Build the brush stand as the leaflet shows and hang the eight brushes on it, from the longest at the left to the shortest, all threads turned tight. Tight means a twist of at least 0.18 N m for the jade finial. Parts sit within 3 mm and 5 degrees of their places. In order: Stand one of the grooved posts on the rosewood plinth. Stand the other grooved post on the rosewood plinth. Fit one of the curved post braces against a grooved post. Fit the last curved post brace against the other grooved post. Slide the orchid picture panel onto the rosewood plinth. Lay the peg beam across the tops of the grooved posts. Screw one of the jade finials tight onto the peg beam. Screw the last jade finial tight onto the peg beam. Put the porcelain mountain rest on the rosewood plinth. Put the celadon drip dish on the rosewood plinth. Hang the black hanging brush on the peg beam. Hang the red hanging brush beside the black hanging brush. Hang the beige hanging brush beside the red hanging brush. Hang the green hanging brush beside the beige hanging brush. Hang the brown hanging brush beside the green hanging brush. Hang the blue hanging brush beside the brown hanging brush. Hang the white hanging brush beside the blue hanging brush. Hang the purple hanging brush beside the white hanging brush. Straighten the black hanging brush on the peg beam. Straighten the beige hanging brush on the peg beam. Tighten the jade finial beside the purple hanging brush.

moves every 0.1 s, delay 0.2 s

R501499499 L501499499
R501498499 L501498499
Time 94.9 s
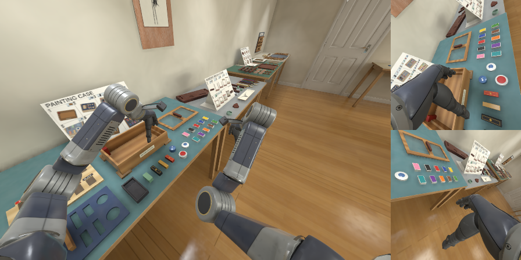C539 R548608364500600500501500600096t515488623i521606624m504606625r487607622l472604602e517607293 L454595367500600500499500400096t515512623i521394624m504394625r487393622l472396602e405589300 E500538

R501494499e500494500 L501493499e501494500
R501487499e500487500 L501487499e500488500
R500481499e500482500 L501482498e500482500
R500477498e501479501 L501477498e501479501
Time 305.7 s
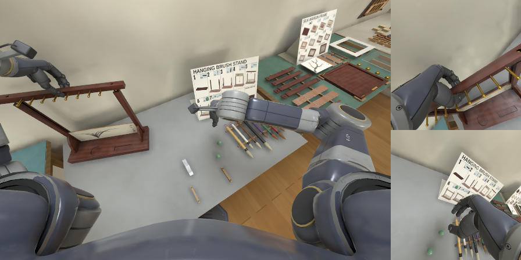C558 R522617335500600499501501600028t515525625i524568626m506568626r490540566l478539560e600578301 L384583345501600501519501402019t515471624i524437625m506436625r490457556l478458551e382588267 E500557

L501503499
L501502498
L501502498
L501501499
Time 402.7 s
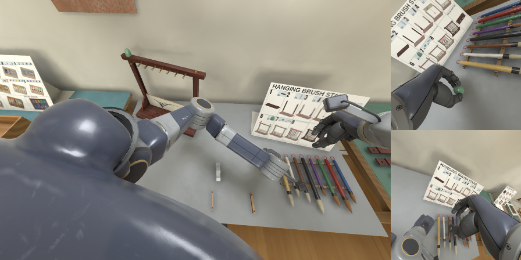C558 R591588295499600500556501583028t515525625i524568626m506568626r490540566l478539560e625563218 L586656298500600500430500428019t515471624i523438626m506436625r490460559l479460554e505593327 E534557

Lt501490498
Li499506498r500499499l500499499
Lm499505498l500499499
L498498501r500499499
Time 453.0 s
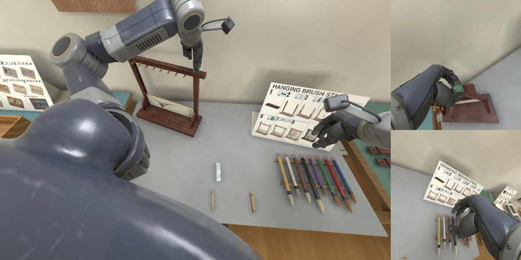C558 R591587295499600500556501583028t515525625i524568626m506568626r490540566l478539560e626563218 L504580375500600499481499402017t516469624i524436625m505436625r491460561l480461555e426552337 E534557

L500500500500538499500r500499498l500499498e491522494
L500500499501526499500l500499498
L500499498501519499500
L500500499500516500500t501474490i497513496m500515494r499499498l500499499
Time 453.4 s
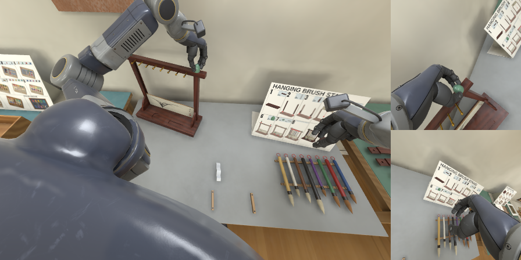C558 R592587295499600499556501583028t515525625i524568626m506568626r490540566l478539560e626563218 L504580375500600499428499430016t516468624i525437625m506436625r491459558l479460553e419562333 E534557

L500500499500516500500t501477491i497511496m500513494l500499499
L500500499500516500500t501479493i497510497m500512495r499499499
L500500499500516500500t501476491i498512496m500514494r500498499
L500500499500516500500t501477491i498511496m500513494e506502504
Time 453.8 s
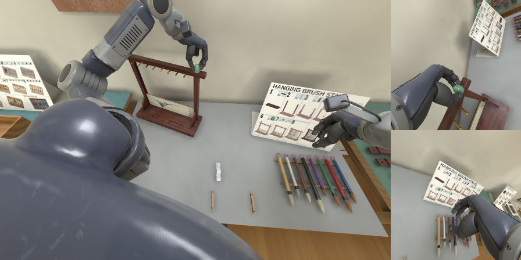C558 R591587295499600500556501583028t515525625i524568626m506568626r490540566l478539560e626563218 L504580375500600500412500453017t516468624i524437625m506436625r490458556l478459551e420567333 E534557

L500500499500513500500t501474490i498512496m499514494
L500500498500509500500t501476491i498511496m499513494
L500500498500507500500t501477491
L500500499500507499500t501474490i498512496m500514494
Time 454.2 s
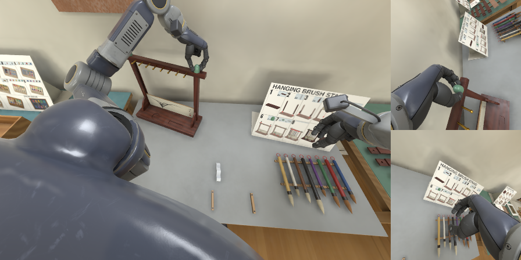C558 R591588295499600499556501583028t515525625i524568626m506568626r490540566l478539560e626563218 L504580375500600499404500471017t516468624i524437625m506436625r490457556l478459551e422568334 E534557

L500500499500507499500t501471488i497514496m500516493
L500500499500506500500t501474490i498512496m500514494
L500500499500506500500t501471488i498514495m500516493
L500500499500506500500t502469486m499516492
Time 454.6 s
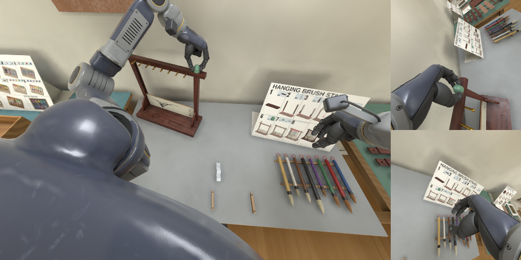C558 R591588295499600500556501583028t515525625i524568626m506568626r490540566l478539560e626563218 L504580375501600499402500480017t516468624i524437625m506436625r490457556l478459551e423569335 E534557

L500500499500507500500t502469487i497514495
L500500498501507500500
L500500499501506500500
L500500499500506500500
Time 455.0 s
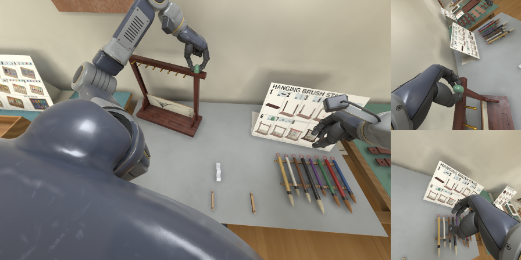C558 R591588295499600500556501583028t515525625i524568626m506568626r490540566l478539560e626563218 L504580375500600500400500491016t516468624i524438625m505436625r490457556l478459551e425569336 E534557

L500500499500507500500
L500500499500507500500e503498502
L500500498500506500500
L500500498500506500500
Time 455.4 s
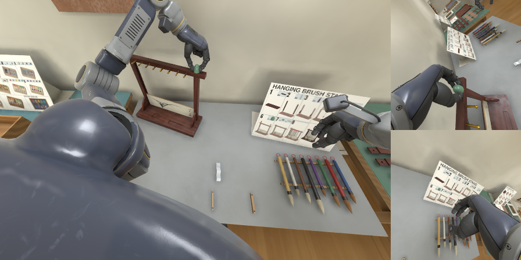C558 R591588295499600500556501583028t515525625i524568626m506568626r490540566l478539560e626563218 L504580375500600500400500499016t516468624i524438625m505436625r490457556l478459551e426569337 E534557

L500500499500506500500t501470487
L501500499500507500500
L501500499500507500500
L500500499500506500500
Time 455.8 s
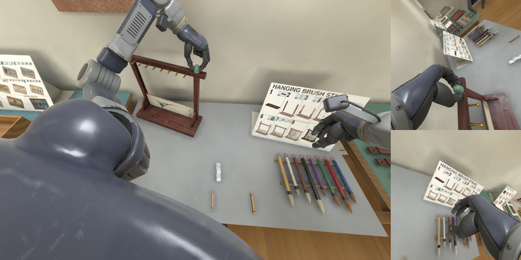C558 R591588295499600500556501583028t515525625i524568626m506568626r490540566l478539560e626563218 L504580375500600499401500510016t516468624i524438625m505436625r490457556l478459551e428568338 E534557

L500500498500505500500
Lt499470487
hold
hold
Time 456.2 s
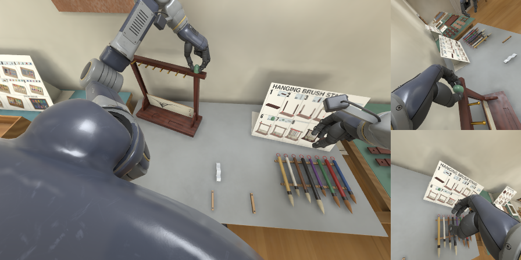C558 R591588295499600499556501583028t515525625i524568626m506568626r490540566l478539560e626563218 L504580375500600499401500517016t516468624i524438625m505436625r490457556l478459551e430568339 E534557

Lt499478492i498510496m500511495
Lt500493498i499503499m500503499
Lt500501500i500499500m500499500
Lt500502500i500498500m500498500
Lt500502500i500497500m500497500
L500500499500497500500t500502500i500497500m500497500
L500499499500481500500i500499500m500498500e488501493
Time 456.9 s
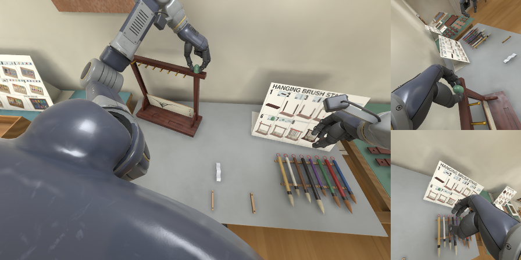C558 R591588295499600500556501583028t515525625i524568626m506568626r490540566l478539560e626563218 L504580375500600499401500517021t516471624i524436625m505435625r490457556l478459551e430568339 E534557

L499499499500464500500t500501500m500501500
L499499498501456500500m500501500e476495485
L500499498501458500500t499496500i500502500m502503500r500503510l501502509
L500499499500474500500t499500500i500503501m502504501
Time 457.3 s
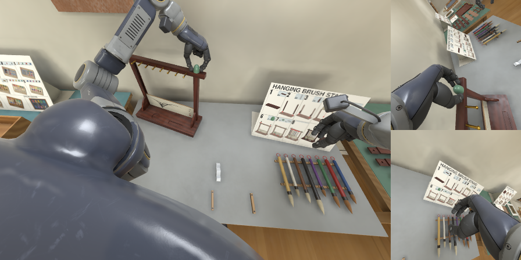C558 R591588295499600499556501583028t515525625i524568626m506568626r490540566l478539560e626563217 L504581375500600499401500489025t516473624i523434625m505432625r490457556l478459551e425569336 E534557

L501499499500491499500
L501499499500498500500i500499500m500505500
L500499499m500506500r500500501
Lm500506500
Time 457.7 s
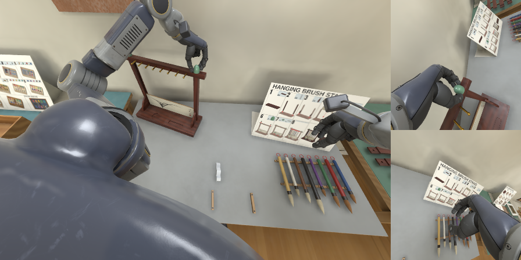C558 R592588295499600500556501583028t515525625i524568626m506568626r490540566l478539560e626563218 L504580375500600500413500451023t515474625i524436626m507436626r490460565l479461559e420566333 E534557

Lt501489498i500506499m500503498r500500499l500500499
Lt501481495i499510498m499505496r500500497l500500497
L500500499500501499500m499506496
L500499499500507499500t502481494i499508498m499509496r500500497l501500497
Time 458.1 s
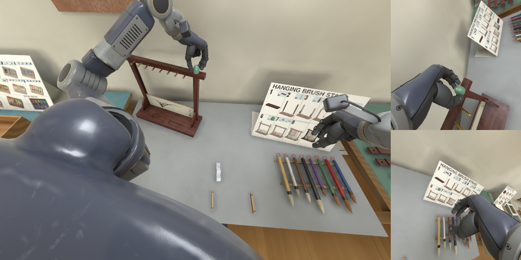C558 R591588295499600499556501583028t515525625i524568626m506568626r490540566l478539560e626563218 L504580375500600500413500450021t515474625i524436625m507440626r490460566l479461560e420566333 E534557

L500499498500514500500t503478493i498510497m500510495r500500497
L501499498500517500500t502478492i498511496m500510495r500500497l501500498
L501499499500517500500t501477492i498513496m500511495r500500497l500500498e507501505
L501499498500513500500t500473490i498515495m499511495l500500498
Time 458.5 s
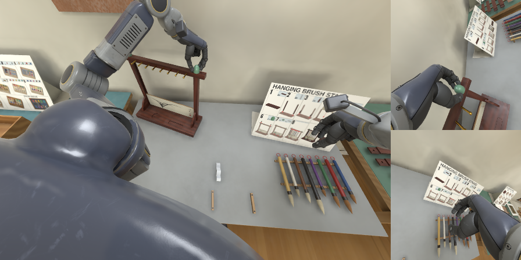C558 R591588295499600499556501583028t515525625i524568626m506568626r490540566l478539560e626563218 L504580375500600499409500459017t516471624i524437625m506440625r490460562l479461556e421567333 E534557

L500499498501508500500t499470488i498516494m499513494r500499497l500500498
L500499498501506500500t499467486i498518493m500514493l500499498
L500499498500506500500
L501499498500506500500m500513494r499499499l500499499
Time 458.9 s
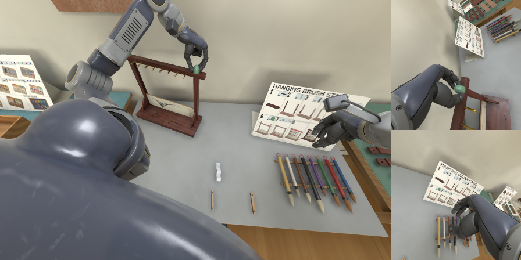C558 R591587295499600499556501583028t515525625i524568626m506568626r490540566l478539560e626563218 L504580375500600500403500478016t518471624i523437625m505442625r490460558l479461553e422568335 E534557

L501500498500506500500l500499499
L501500498500506500500
L501500498500506500500t498467486r500498499l500499499
L501500498499506500500
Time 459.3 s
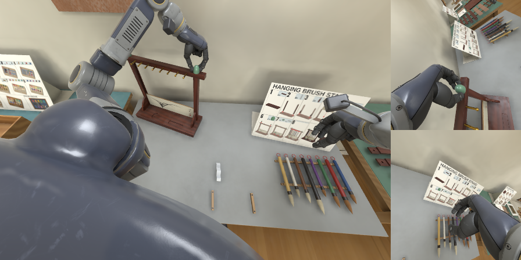C558 R591587295499600499556501583028t515525625i524568626m506568626r490540566l478539560e626563218 L504580375500600500401500486016t518471624i525438625m507442625r490459557l478459552e424568335 E534557

L501500498499506500500
L500500498500506500500
L500500498500506500500
L501500499500506500500t497468487m498512494
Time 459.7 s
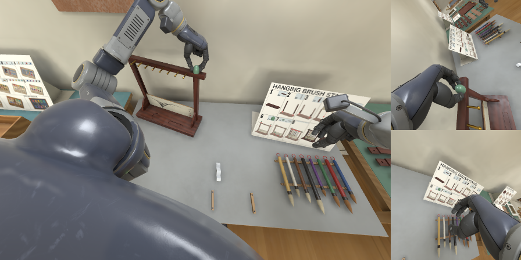C558 R591587295499600499556501583028t515525625i524568626m506568626r490540566l478539560e626563218 L504580375501600500400501496016t518471624i525438625m507442625r490457556l478458551e426568337 E534557

L501500499500507500500
L500500498500507500500
L500500498500506500500
L500500499500506500500e503497502
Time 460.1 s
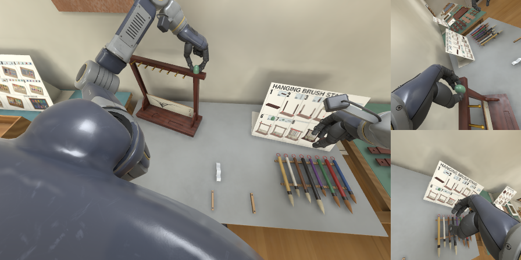C558 R591587295499600500556501583028t515525625i524568626m506568626r490540566l478539560e626563218 L504580375501600500400501505015t517471624i525438625m505443625r490457556l478458551e427568338 E534557

L500500499500506500500t496468486
L500500498500506500500
L500499499500506500500
hold
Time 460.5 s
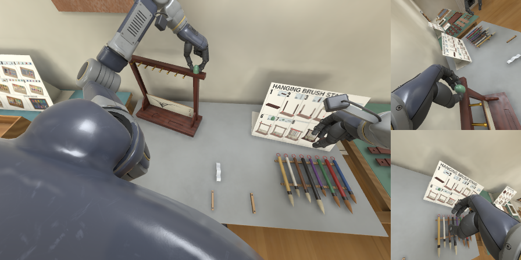C558 R591587295499600500556501583028t515525625i524568626m506568626r490540566l478539560e626563218 L504580375501600499401501512015t517470624i524437625m505443624r490457556l478458551e428568338 E534557

hold
hold
L500500498t497476491i497514495m501508496
Lt498492498i499505499m500503499
Lt500501500i500499500m500499500
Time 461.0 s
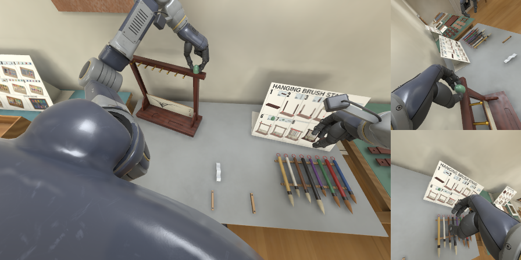C558 R591587295499600499556501583028t515525625i524568626m506568626r490540566l478539560e626563218 L504580375500600499401501517015t517470624i524437625m505443625r490457556l478458551e429567339 E534557

Lt500502500i501498500m499498500
Lt500503500i500497500m500496500
L500500499500499500500t500503500i500496500m500495500
L500499498500489500500t499503500m501492500r500502504l500502504
